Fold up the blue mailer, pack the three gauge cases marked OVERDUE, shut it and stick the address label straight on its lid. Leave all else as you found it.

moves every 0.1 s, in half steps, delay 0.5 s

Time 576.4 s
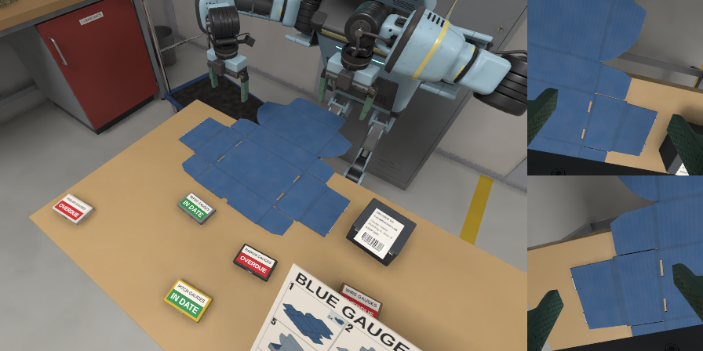C552 R477644447500600499581499441110e460601522 L554627408501600501581500441110e624585376

hold
R504504498500486500500 L502506496500514500500
R512510494500466500500 L504516492500534500500
R522516490500442502500 L508528486500558502500
R528522486502422502500 L512538480500578502500
R534526486502408502500e500506474 L516542478500590502500e522546480
R536526486502406500500e502506476 L516544480500594502500e522542482
R536526488502406500500e502508476 L516544482500594502500e522540484
R536526488500406500500e502512474 L518542482498594502500
R538526488500406500500e502510476 L518544484498594502500
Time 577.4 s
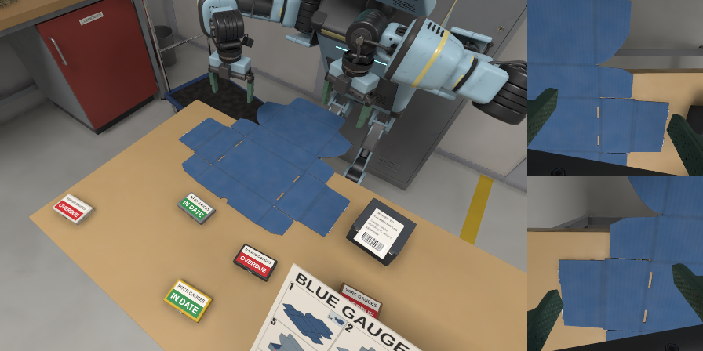C552 R480647445499600499595500469110e460603520 L556631406500600501559501419110e625589374

R538524490500408500500 L518542486498594502500
R538524492500406498500 L520542488498594502500
R538526492500406498500 L522542488498594502500e524534494
R540524492500406498500 L522542490498594502500e530528494
R542522494500406498500 L522542492498594502500
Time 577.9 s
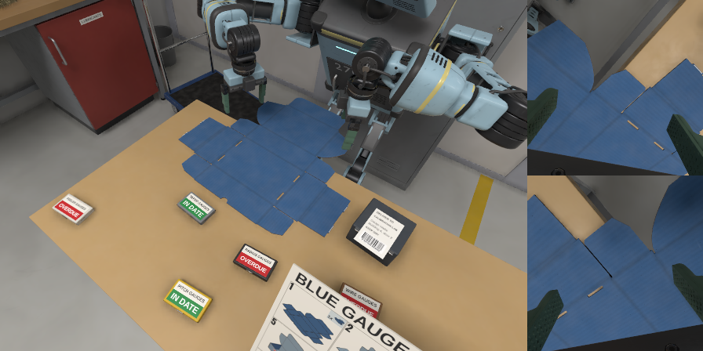C552 R490654442499600500584501554110e460605513 L560643400498600501476501403110e630600369

R540524496498408498500e504512480 L522544492498592502500
R542522496498406498500 L522540494496594504500
R542522498498406498500 L524540496496594504500
R544522498496406498500 L524540496496594502500
R536516498496420498500e502510486 L522534498498580502500
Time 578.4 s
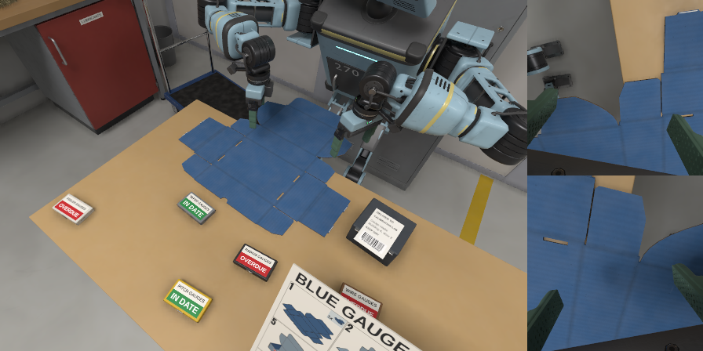C552 R500661439500600499513501599110e461609507 L566654397497600502410499456110e637610367

R528512500496440498500e502504490 L516526500498560502500
R518506500498466498500 L510514500498536502500e514502500
R506502500500486500500
L500498500500502500500
hold
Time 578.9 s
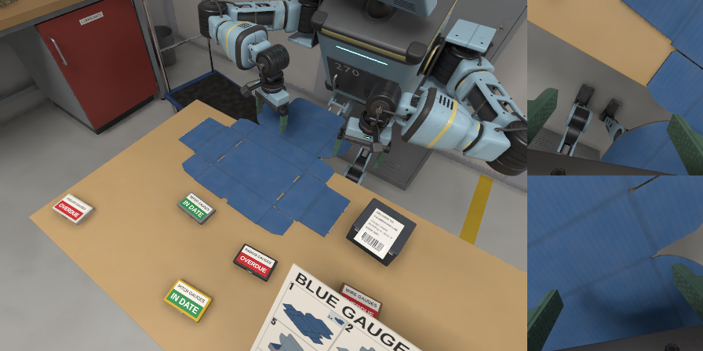C552 R512667438503600498433504575110e462613501 L572665396496600503408496539110e645619366

hold
B502497499
B507491497
B512483494
B517475491
B520471489
